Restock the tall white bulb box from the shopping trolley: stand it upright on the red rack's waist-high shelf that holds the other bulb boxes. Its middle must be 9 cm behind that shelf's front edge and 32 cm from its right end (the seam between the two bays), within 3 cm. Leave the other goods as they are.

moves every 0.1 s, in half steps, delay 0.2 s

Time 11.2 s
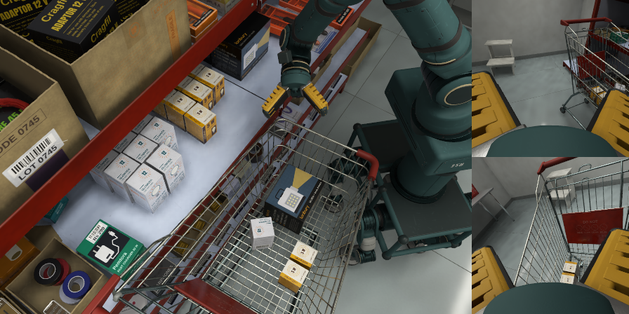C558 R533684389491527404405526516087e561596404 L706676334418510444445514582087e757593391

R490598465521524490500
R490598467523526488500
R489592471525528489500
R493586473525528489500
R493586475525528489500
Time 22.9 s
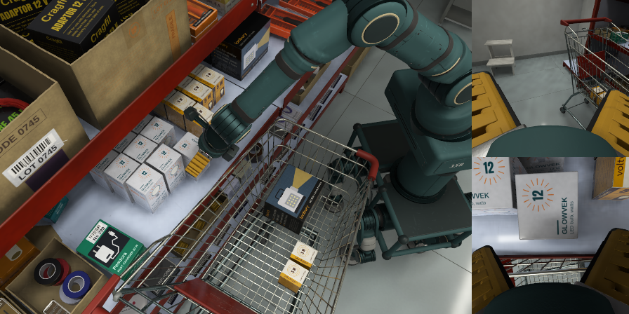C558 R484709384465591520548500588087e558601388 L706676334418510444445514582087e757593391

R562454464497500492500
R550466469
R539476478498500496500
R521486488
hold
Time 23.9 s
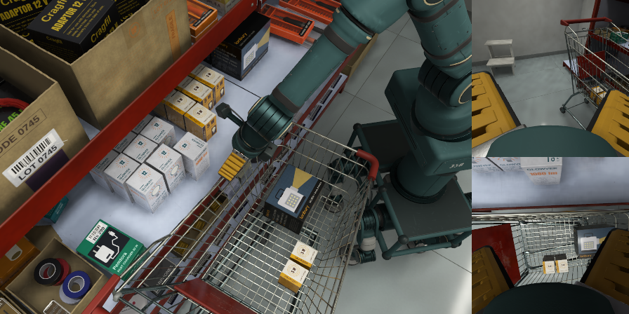C558 R502695374470594517548499588087e571590391 L706676334418510444445514582087e757593391

hold
hold
hold
hold
hold
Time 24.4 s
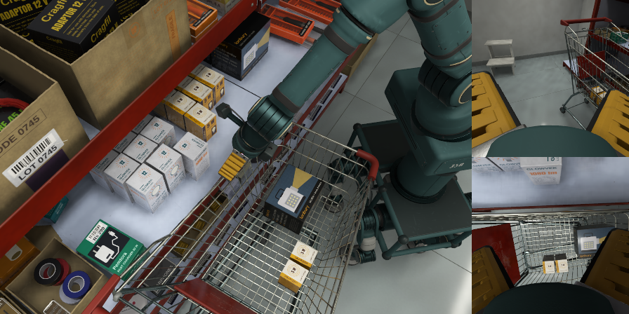C558 R502695374470594517548499588087e571590391 L706676334418510444445514582087e757593391

hold
hold
hold
hold
hold
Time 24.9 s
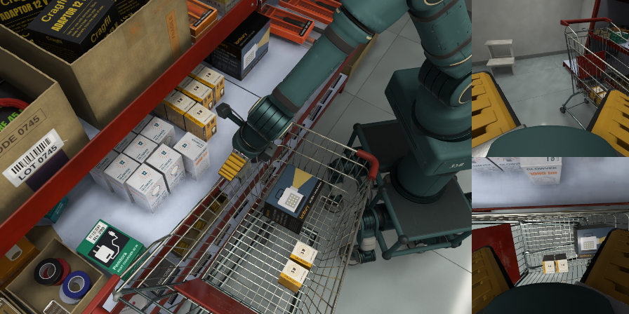C558 R502695374470594517548499588087e571590391 L706676334418510444445514582087e757593391

done
